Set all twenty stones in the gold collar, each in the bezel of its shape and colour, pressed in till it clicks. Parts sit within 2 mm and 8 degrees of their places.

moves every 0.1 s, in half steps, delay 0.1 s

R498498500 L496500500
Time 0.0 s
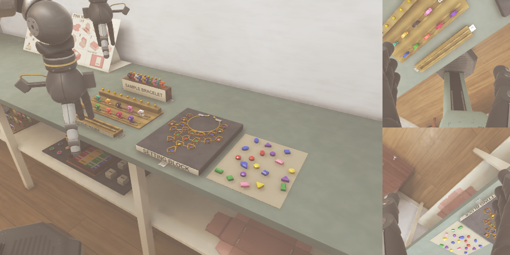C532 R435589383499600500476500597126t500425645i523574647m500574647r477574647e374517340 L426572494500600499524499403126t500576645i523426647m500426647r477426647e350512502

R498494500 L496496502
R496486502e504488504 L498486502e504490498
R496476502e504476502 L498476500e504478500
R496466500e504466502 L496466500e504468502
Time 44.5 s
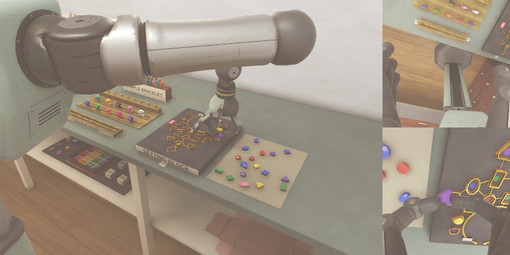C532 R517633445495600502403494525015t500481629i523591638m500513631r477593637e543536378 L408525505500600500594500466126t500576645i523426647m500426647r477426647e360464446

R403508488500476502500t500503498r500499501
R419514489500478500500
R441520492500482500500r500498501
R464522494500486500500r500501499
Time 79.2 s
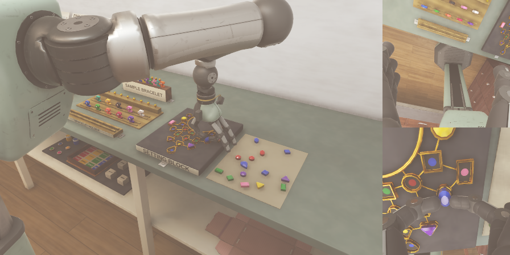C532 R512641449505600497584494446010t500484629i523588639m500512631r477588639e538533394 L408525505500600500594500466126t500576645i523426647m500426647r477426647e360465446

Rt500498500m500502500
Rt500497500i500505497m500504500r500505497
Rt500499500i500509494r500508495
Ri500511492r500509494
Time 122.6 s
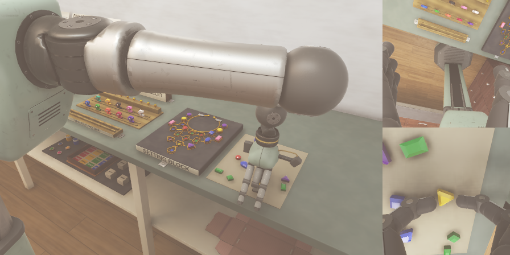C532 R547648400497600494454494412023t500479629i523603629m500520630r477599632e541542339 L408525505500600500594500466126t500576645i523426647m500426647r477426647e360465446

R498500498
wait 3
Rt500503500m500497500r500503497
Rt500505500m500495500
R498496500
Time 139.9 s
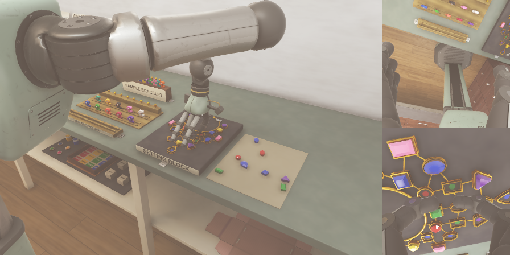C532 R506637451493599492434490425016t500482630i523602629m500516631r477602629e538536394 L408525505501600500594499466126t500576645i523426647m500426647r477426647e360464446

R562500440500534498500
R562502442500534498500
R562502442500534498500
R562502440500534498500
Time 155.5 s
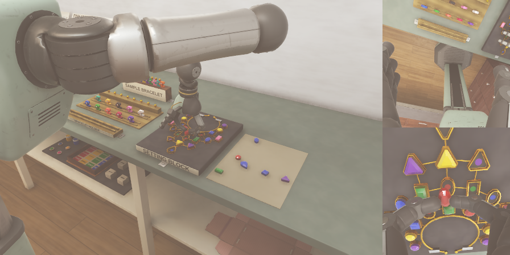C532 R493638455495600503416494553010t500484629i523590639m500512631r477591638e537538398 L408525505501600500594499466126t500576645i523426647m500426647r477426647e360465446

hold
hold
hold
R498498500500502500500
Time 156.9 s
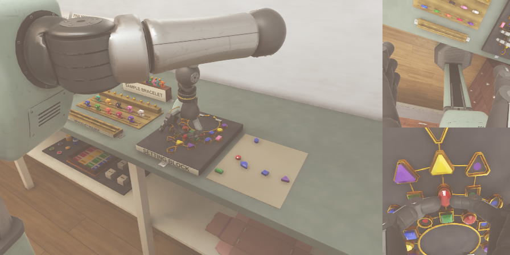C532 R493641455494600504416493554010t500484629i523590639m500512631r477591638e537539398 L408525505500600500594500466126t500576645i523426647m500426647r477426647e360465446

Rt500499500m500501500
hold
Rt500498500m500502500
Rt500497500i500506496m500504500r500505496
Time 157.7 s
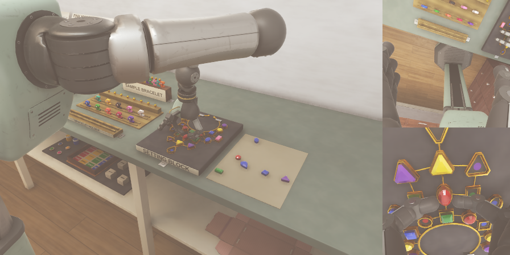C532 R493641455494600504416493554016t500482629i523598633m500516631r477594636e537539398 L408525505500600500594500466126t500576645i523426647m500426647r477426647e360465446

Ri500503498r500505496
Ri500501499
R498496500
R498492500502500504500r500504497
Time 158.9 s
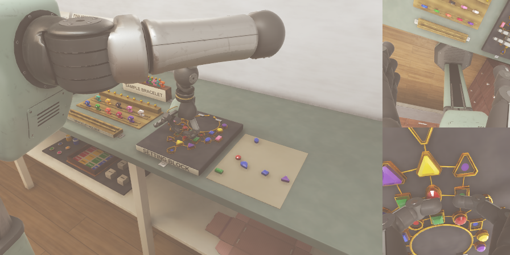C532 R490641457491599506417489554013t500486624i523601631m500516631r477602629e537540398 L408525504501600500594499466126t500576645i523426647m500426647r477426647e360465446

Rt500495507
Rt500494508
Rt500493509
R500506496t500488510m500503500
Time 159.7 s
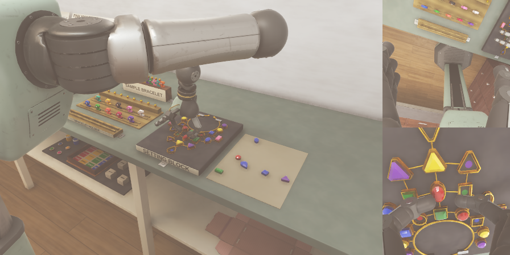C532 R493638455491599505415490552028t500473633i523601631m500519631r477603629e538539394 L408525505500600500594499466126t500576645i523426647m500426647r477426647e360465446

R565492452502482500500t500504497e522486434
R575496447500480498500t500507495e522492431
R579498447500478498500e514498431
R581502447498478498500
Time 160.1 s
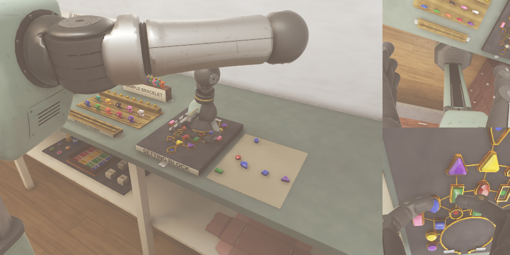C532 R510638444491599505408490538024t500477630i523601630m500519631r477603629e543538377 L408525504500600500594500466126t500576645i523426647m500426647r477426647e360464446

R579502449500480498500
R581504445500478498500
R581504445500478496500
R579504445498480496500
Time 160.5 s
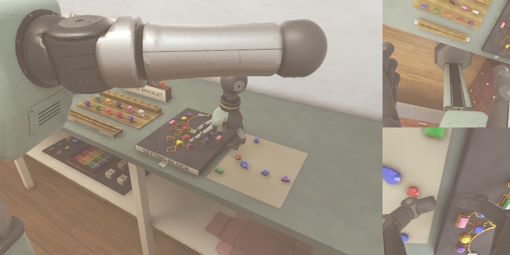C532 R528639433491600503403491523023t500478629i523601630m500519631r477603629e544538362 L408525505500600500594500466126t500576645i523426647m500426647r477426647e359464446

R579504445498480498500
R579506447500478498500
R579508447500478498500
R579508447500478498500
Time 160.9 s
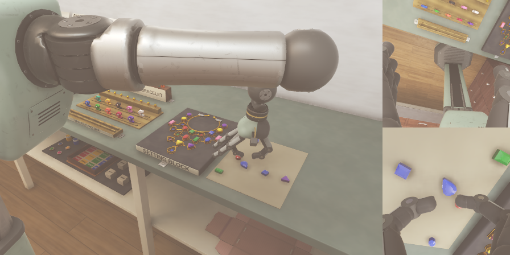C532 R546640421492600502401492507023t500478629i523601630m500519631r477603629e544540352 L408525505500600500594499466126t500576645i523426647m500426647r477426647e359464446

R579508447500478496500
R571508451498480496500
R563508456498480498500
R548510467500482498500
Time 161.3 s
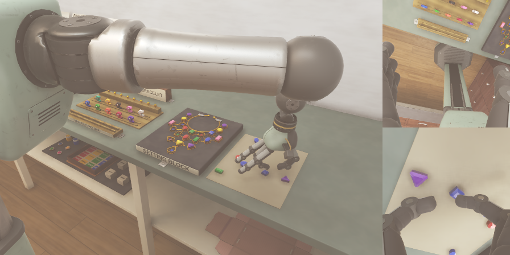C532 R563643410493600500401493491023t500478629i523601630m500519631r477603629e543540348 L408525505500600500594500466126t500576645i523426647m500426647r477426647e359464446

R529512478500488498500
R513510489500494498500
R504504496
hold
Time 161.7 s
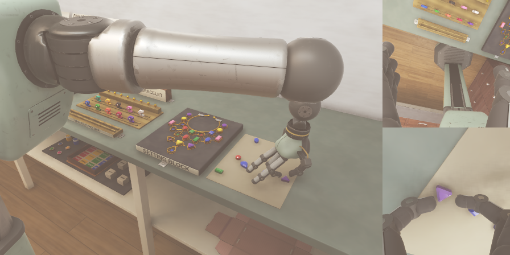C532 R567645407494600499401494485023t500478629i523601630m500519631r477603629e543541347 L408525505500600500594500466126t500576645i523426647m500426647r477426647e359464446

hold
R498502498
R500506498
R500508498
R498508500
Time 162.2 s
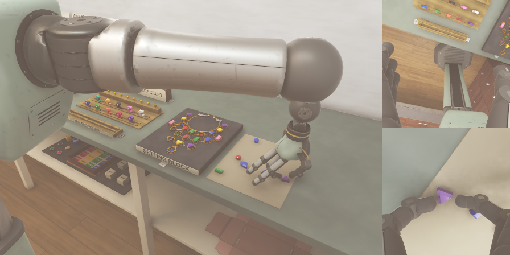C532 R567646407494600499401494485023t500478629i523601630m500519631r477603629e543541348 L408525505500600500594500466126t500576645i523426647m500426647r477426647e359464446

R498506500
R498502500
hold
hold
R498498498i500501499m500497500
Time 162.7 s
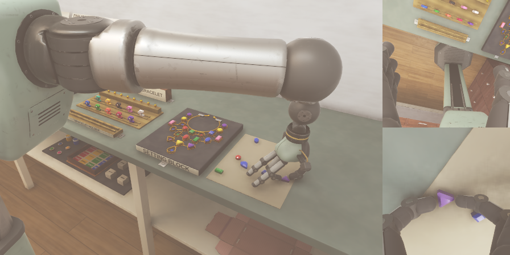C532 R567648407494600499401494485023t500478629i523601630m500519631r477603629e543541348 L408525505500600500594500466126t500576645i523426647m500426647r477426647e359464446

Rt500503500m500494500
Rt500504500
Rt500505499i500502498m500496499
Rt500500499m500499499
Rt500501498i500501499m500496497r500498502
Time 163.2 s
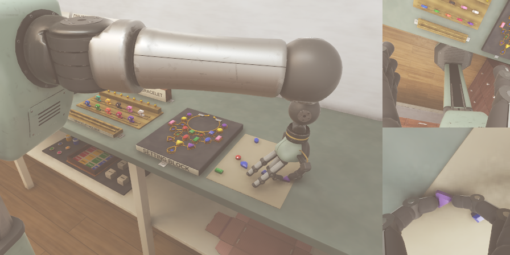C532 R567648407494600499401494485016t500481630i523600631m500515631r477603629e543541348 L408525505500600500594500466126t500576645i523426647m500426647r477426647e359464446

R496496500i500499501m500495497r500496504
R494490500t500502499i500497502m500495498r500494505
R490482503500498500500i500497503m500496499r500494505
R477476509500494500500i500497502r500495504
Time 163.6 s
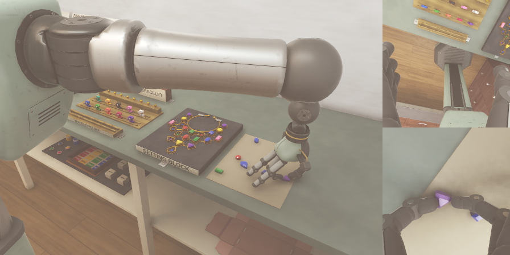C532 R567647408494600499401494485015t500480629i523599633m500513630r477600632e543541348 L408525505500600500594500466126t500576645i523426647m500426647r477426647e359464446

R459474519500488500500i500495503r500494504
R436474530500484500500
R420478539500480500500i500495503r500496503
R414482541500478500500i500496503r500496502e504490530 Le506504502
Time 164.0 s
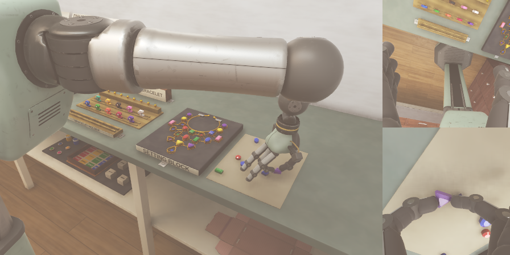C532 R556642413494600499403494475015t500481629i523592637m500513631r477592637e543540349 L408525505500600500594500466126t500576645i523426647m500426647r477426647e359464446

R414484541500478500500e504490536
R415484543500478500500e505490544
R412488542500478500500e503490550
R412488542500476500500
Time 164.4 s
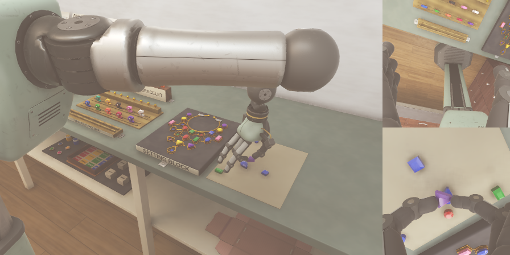C532 R538639422495600498409494459015t500481629i523589639m500513631r477588639e544538357 L408525505500600500594500466126t500576645i523426647m500426647r477426647e360465446

R414490541500476500500
R414490541500478502500
R412490542500478502500
R413490544500478500500e489490581
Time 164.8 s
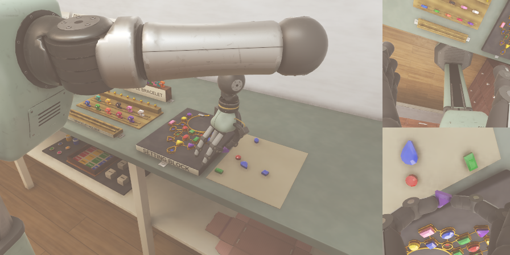C532 R519637432495600497418494444015t500481629i523589639m500513631r477588639e544537372 L408525505500600500594500466126t500576645i523426647m500426647r477426647e360465446

R412492542500478500500e485490583
R412492542500478500500e479492585
R412494542500478500500e473496588
R414498541500478500500e471494586
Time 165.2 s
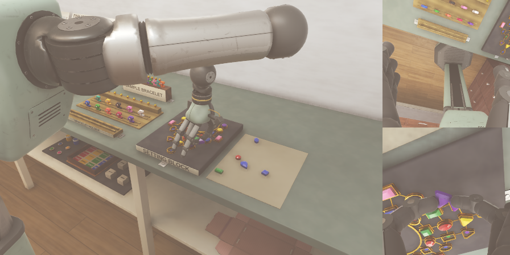C532 R500636441496600496428494430015t500481629i523589639m500513631r477588639e540535390 L408525505500600500594499466126t500576645i523426647m500426647r477426647e360465446

R414500541500478502500
R424502537502480502500
R436508530502480500500
R459512521500484500500
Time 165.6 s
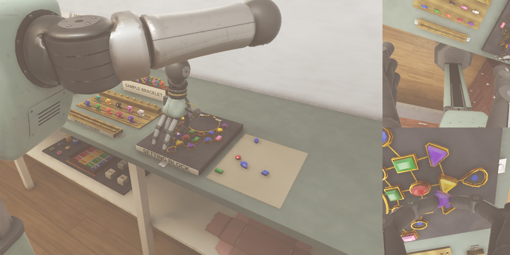C532 R483637450496600495441494420015t500481629i523589639m500513631r477588639e532535407 L408525505500600500594500466126t500576645i523426647m500426647r477426647e360464446

R477514509500490500500
R490508503
R496502498
hold
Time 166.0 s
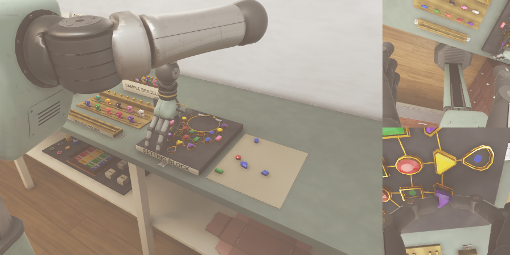C532 R478639452497600495446494416015t500481629i523589639m500513631r477588639e530536410 L408525505500600500594500466126t500576645i523426647m500426647r477426647e360464446

hold
hold
hold
R500498500
hold
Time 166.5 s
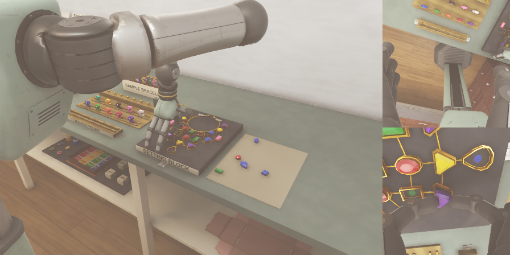C532 R478639452497600495446494416015t500481629i523589639m500513631r477588639e530536410 L408525505501600500594499466126t500576645i523426647m500426647r477426647e360464446

hold
hold
R500502498500502500500
R500504498500504500500
R498504496500504500500
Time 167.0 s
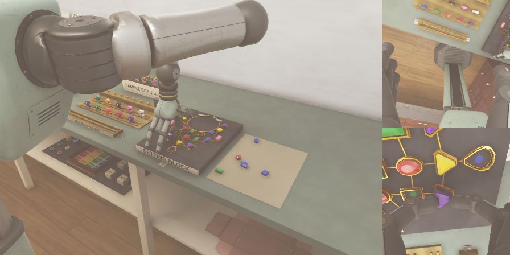C532 R479640452496600495445494417015t500481629i523589639m500513631r477588639e530537410 L408525505500600500594499466126t500576645i523426647m500426647r477426647e360464446

R498504498
R498504498
R498504498
hold
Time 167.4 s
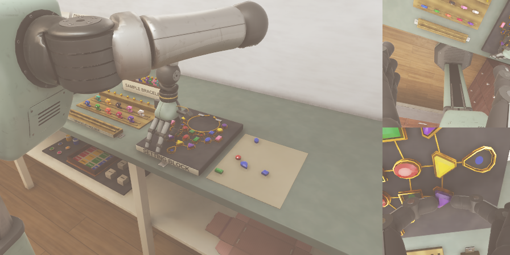C532 R479641452496600495444494417015t500481629i523589639m500513631r477588639e530538410 L408525505500600500594499466126t500576645i523426647m500426647r477426647e360464446

hold
hold
Rm500498499
Rt500500499m500499500
Rt500499500m500501500
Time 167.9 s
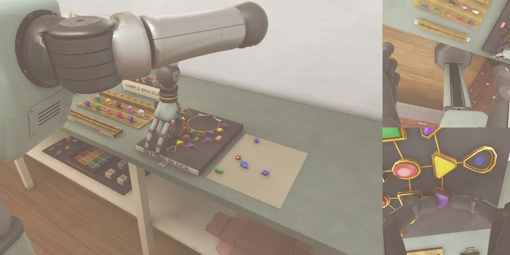C532 R479641452496600495444494417015t500481629i523589639m500513631r477588639e530538410 L408525505500600500594499466126t500576645i523426647m500426647r477426647e360464446

hold
Rt500498500m500502500
Rt500498500i500506496m500505500r500506496
Rt500499500i500509493r500509494
Rt500501500i500511492r500509494
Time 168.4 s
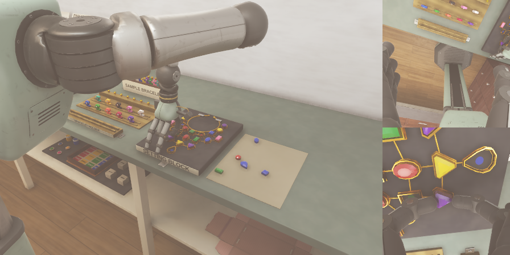C532 R479641452496600495444494417020t500479629i523593637m500517631r477592637e530538410 L408525505500600500594499466126t500576645i523426647m500426647r477426647e360464446

Ri500508493r500507495
Ri500506495r500506496
Rr500505496
Ri500504496
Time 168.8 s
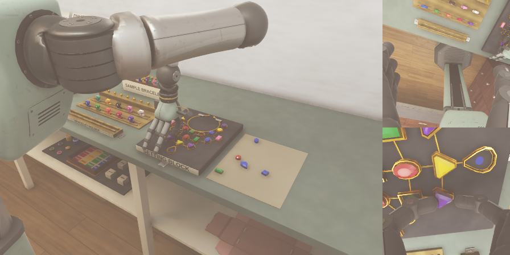C532 R479641452496600495444494417021t500480628i523599632m500518631r477601630e530538410 L408525505500600500594499466126t500576645i523426647m500426647r477426647e360464446

R498494500498500500500i500504496
R498490500496500502500r500501499
R494488492494500504500
R485488481494500504500
R485496481
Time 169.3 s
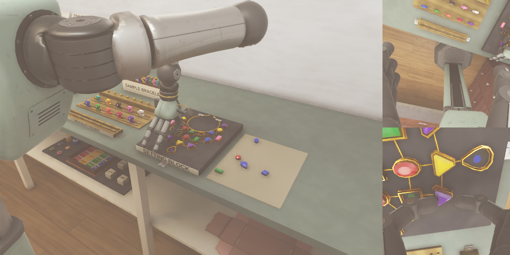C532 R478639451494599492444490418021t500480628i523599632m500518631r477602629e530537410 L408525505500600500594499466126t500576645i523426647m500426647r477426647e360464446

R491510491
R498518498
R500522500
R502522498t500497504
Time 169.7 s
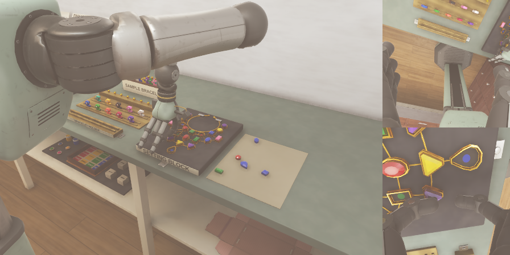C532 R476640450494599492444490418018t500483625i523599632m500518631r477602629e530538410 L408525504501600500594499466126t500576645i523426647m500426647r477426647e360464446

R500518496
Rt500494507
R498516494t500493508
Rt500492509
R498506494t500497507i500503497m500498500
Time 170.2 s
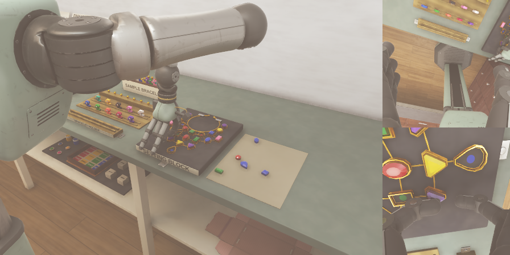C532 R477641450494600493444491418016t500484624i523599632m500518631r477602629e530538410 L408525504501600500594499466126t500576645i523426647m500426647r477426647e360465446

R500488494t500496505m500496498e498490500
R509478487t500501501i500501499m500489495r500496504e507480490
R523474479t500508496i500498502m500483491r500494505
R540478463500500500500t500500501i500502498m500502502r500501500
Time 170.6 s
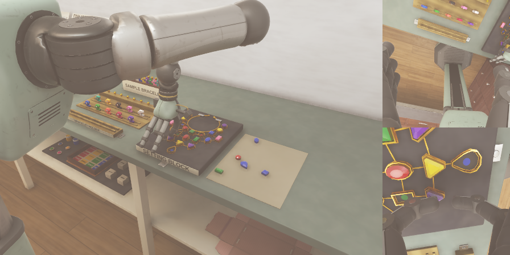C532 R479637448494599491444489418007t500484627i523598634m500509627r477600632e532535407 L408525505500600500594499466126t500576645i523426647m500426647r477426647e360465446

R557488450502500498500i500504496m500507504
R568496442t500496503
R572500441i500504496
R573504443502500498500
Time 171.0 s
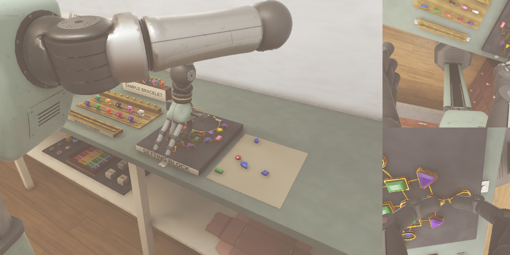C532 R494636436494600492444490418015t500483629i523601630m500515630r477602629e540535389 L408525504501600500594499466126t500576645i523426647m500426647r477426647e360465446

R572508441
R570510439502500498500
R568512442e511506415
R563516446502500498500e505506426
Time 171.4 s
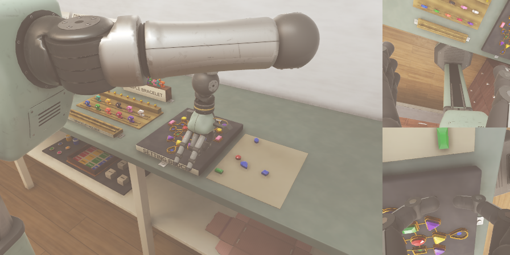C532 R510639424495600494444492417016t500483629i523602629m500516631r477602629e544537368 L408525505501600500594499466126t500576645i523426647m500426647r477426647e360465446

R553522457
R538526468
R519524483
R507518492500500498500
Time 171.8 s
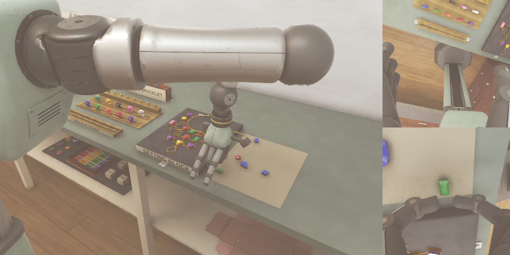C532 R519644417496600495444493417016t500483629i523602629m500516631r477602629e544539359 L408525505500600500594500466126t500576645i523426647m500426647r477426647e360464446

hold
hold
hold
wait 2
R498498500
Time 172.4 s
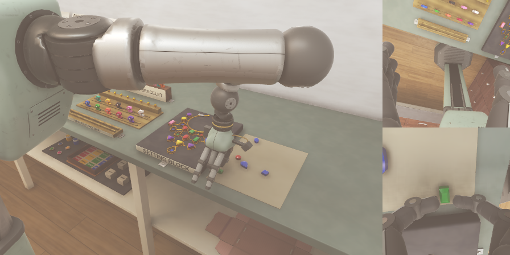C532 R519645416496600495444494417016t500483629i523602629m500516631r477602629e544539359 L408525505500600500594500466126t500576645i523426647m500426647r477426647e360464446

hold
R496498500
hold
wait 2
R498502500
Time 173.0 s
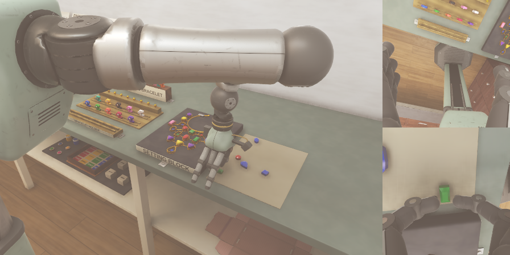C532 R519645417496600495444494417016t500483629i523602629m500516631r477602629e544539359 L408525505500600500594500466126t500576645i523426647m500426647r477426647e360464446

R498506500
R498508498
R498508498
R498506498
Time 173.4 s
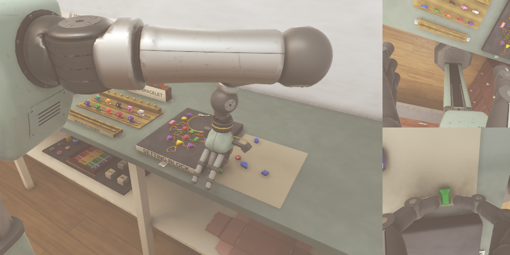C532 R519647417496600495444493417016t500483629i523602629m500516631r477602629e544540360 L408525505500600500594500466126t500576645i523426647m500426647r477426647e360464446

hold
R498500500
hold
hold
hold
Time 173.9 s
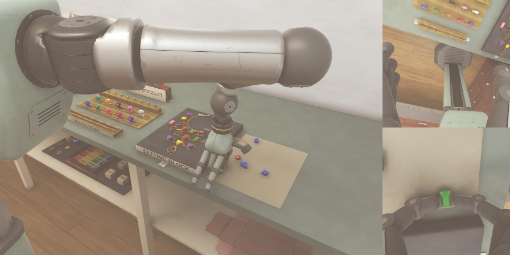C532 R519648417496600495444494417016t500483629i523602629m500516631r477602629e544540360 L408525505500600500594500466126t500576645i523426647m500426647r477426647e360464446

Rt500504500m500497500
Rt500506500m500495500
R500496498
Rt500504500m500495500
R498498498t500499499m500499499
Rt500500498i500498502m500496497r500496503
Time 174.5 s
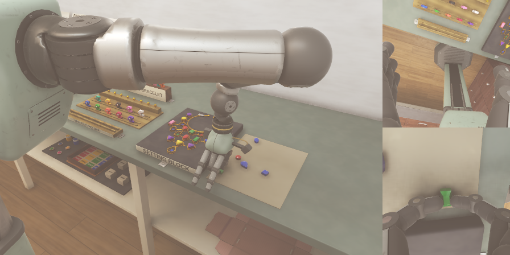C532 R519648417496600495444494417008t500487629i523602629m500512631r477602629e544540360 L408525505500600500594500466126t500576645i523426647m500426647r477426647e360464446

R498496498i500496503r500494505
R498490500t500502499i500495504r500494505
R494478502500494500500i500495504m500497499r500495504
R490464505500486500500i500496503r500494504
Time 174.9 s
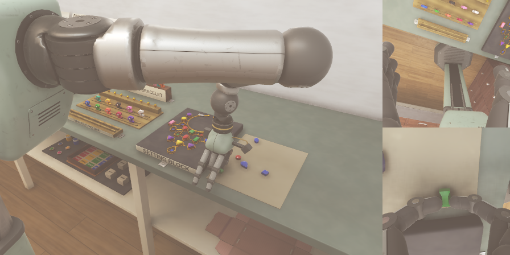C532 R519646417496600495445494417008t500486629i523599632m500511630r477597633e544540359 L408525505500600500594500466126t500576645i523426647m500426647r477426647e360464446

R483458517500476500500i500496503r500494504
R470456536500464500500i500496503
R461462549500454500500r500497503
R455472557500444500500i500497503r500497502e495476578
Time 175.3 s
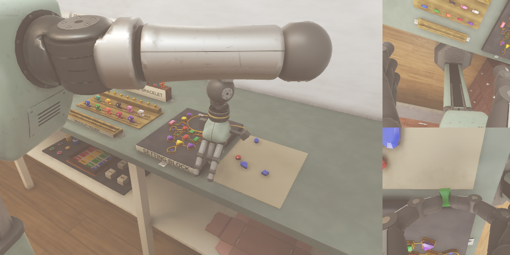C532 R516639421497600494460494409008t500486629i523595635m500511630r477592637e544538363 L408525504500600500594500466126t500576645i523426647m500426647r477426647e360464446

R453482557500440498500e488476589
R454486559500438498500i500496503e484480589
R453490557500438500500
R452492559500438500500
